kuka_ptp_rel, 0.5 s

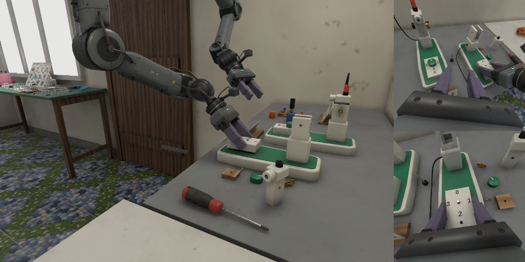R joints -2 4 -77 76 63 -38 -157, 315 32 864, 71 0 -71, -1 -100 0, 57. L joints 1 67 -82 120 38 -15 -145, 288 207 979, 71 -41 -57, -51 -86 0, 39. Torso joints 640. Base. Camera 530 -627 1127, -48 82 -32, 87 50 -2

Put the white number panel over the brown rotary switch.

R: PTP_REL {A1 0.11, A2 -0.49, A3 0.15, A4 -1.21, A5 -0.58, A6 0.49, A7 0.89}
R: GRIP(52.5)
